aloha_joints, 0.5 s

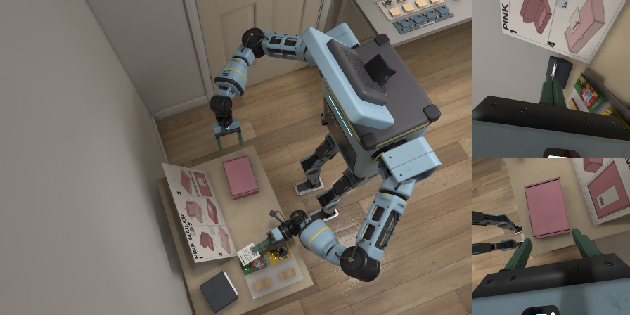R joints 80 50 -81 97 96 -60 -46, 480 -181 157, 5 51 -86, 100 -8 1, 80. L joints 87 44 -125 108 -21 -78 36, 542 271 135, 96 13 -24, -24 -3 -97, 0. Torso joints 500. Base. Camera 615 459 1576, -9 -38 -92, -93 35 -5
[1.525, 0.775, -2.173, 1.884, -0.366, -1.354, 0.620, 0.00, 1.389, 0.876, -1.410, 1.693, 1.684, -1.054, -0.806, 0.73, 0.500, 0.000, 0.000, 0.000]

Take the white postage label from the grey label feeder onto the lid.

[1.455, 0.611, -2.162, 2.035, -0.357, -1.586, 0.544, 0.00, 1.391, 0.877, -1.409, 1.695, 1.684, -1.056, -0.804, 0.73, 0.499, 0.000, 0.000, 0.000]
